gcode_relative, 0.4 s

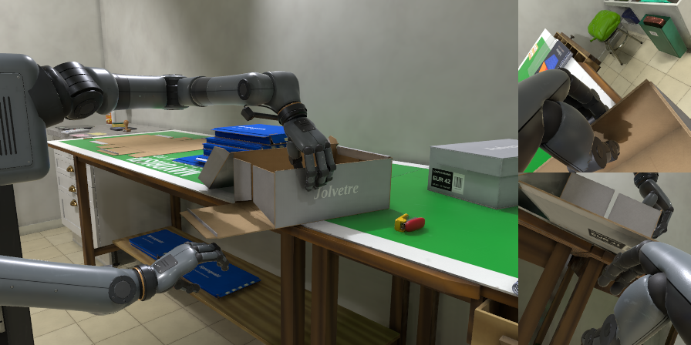R 325 361 769, -10 78 -62, 20 63 75, 56, tips 17 11 124, 27 83 125, 6 84 124, -16 84 121. L 437 554 952, 2 13 -99, -97 23 1, 12, tips 16 -30 122, 25 -58 124, 6 -60 124, -14 -60 121. Camera 1017 -96 1157, -73 65 -21, 66 75 -1

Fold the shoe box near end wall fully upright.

T2 G91 G1 X7.3 Y24.2 Z-0.3 A0.0 B0.0 C0.0 S14.6
T2 M100 (thumb) -0.1 -1.3 1.0
T2 M100 (middle) 0.0 0.6 0.7
